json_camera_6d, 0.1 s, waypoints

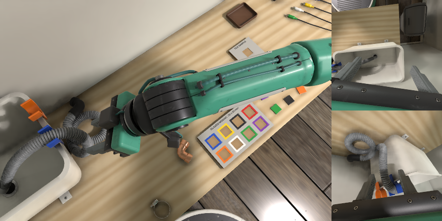R -147 54 552, -73 30 61, -3 88 -47, 52. L -395 214 250, -3 36 93, -93 34 -16, 110. Camera 1522, 3 -36 -93
{"right": {"position": [-0.147, 0.054, 0.552], "rotation": [0.680, 0.366, 0.635, -0.031, 0.880, -0.475], "gripper": 0.052}, "left": {"position": [-0.395, 0.214, 0.250], "rotation": [0.374, 0.870, -0.320, -0.927, 0.340, -0.159], "gripper": 0.110}}

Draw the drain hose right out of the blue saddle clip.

{"right": {"position": [-0.162, 0.058, 0.565], "rotation": [0.680, 0.367, 0.635, -0.032, 0.880, -0.475], "gripper": 0.052}, "left": {"position": [-0.396, 0.214, 0.250], "rotation": [0.374, 0.870, -0.320, -0.927, 0.340, -0.160], "gripper": 0.110}}
